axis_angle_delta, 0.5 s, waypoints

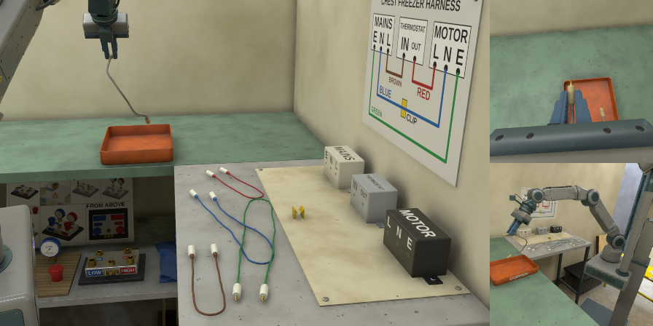R 417 647 270, 14 56 -82, 97 -24 1, 10. Camera 206 -810 444, 36 87 -33, 92 -39 0

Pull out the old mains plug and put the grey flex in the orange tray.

position: 0.0 0.0 0.0; gripper: 0.0
